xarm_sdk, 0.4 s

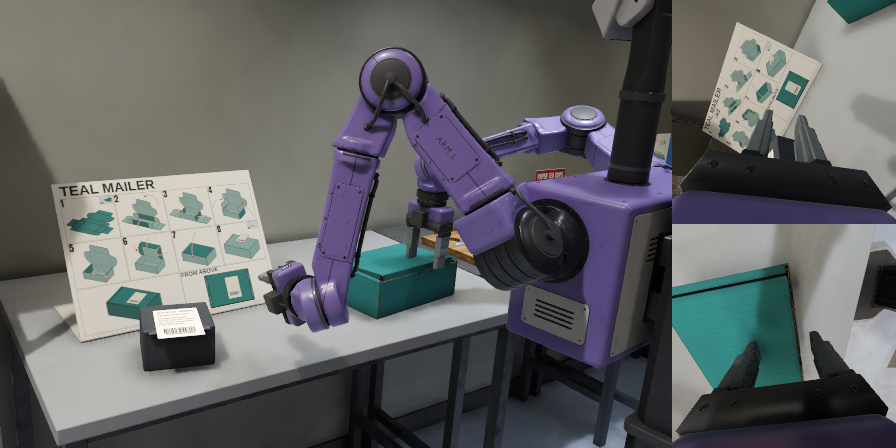R 490 -41 903, 3 0 -100, -100 -4 -3, 70. L 468 384 928, 95 -20 -23, -28 -26 -92, 32. Base. Camera -429 1008 1347, 73 -63 -26, -64 -77 5
right.set_servo_cartesian([490.2, -41.1, 903.4, -178.2, 0.2, -87.4])
right.set_gripper_position(630)
left.set_servo_cartesian([467.8, 384.2, 927.7, -104.1, -17.7, -97.8])
left.set_gripper_position(290)
base.move(0.0, 0.0, 0.0)

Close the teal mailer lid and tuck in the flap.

right.set_servo_cartesian([490.5, -42.3, 907.6, -179.3, -0.2, -87.4])
right.set_gripper_position(657)
left.set_servo_cartesian([437.4, 432.2, 926.2, -99.8, -0.5, -109.9])
